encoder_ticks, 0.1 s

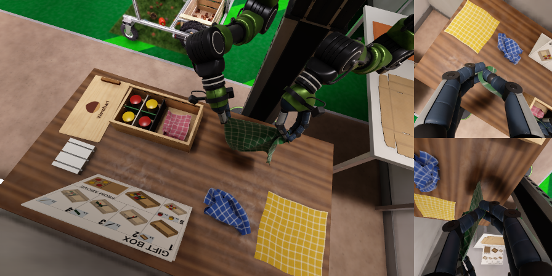R joints 15 -7 117 38 -84 154, 438 -209 279, -11 32 -94, -92 -39 -2, 0, tips 0 -4 145, 12 2 147, -12 4 148. L joints -43 -6 120 -11 -67 152, 453 -11 323, 44 25 -86, 49 -87 0, 0, tips 0 3 146, 12 -4 146, -12 -6 147. Torso joints 843. Base. Camera 776 -191 813, -41 -8 -91, -34 94 7
2221,1969,3377,2476,1091,3799,0,0,-4,145,12,2,147,-12,4,148,1555,1983,3416,1919,1286,3773,0,0,3,146,12,-4,146,-12,-6,147,843,0,0,2048

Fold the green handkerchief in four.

2213,1944,3439,2433,1070,3781,0,0,15,134,12,-13,139,-12,-13,139,1552,1961,3418,1943,1287,3808,0,0,-17,134,12,11,139,-12,11,139,843,0,0,2048
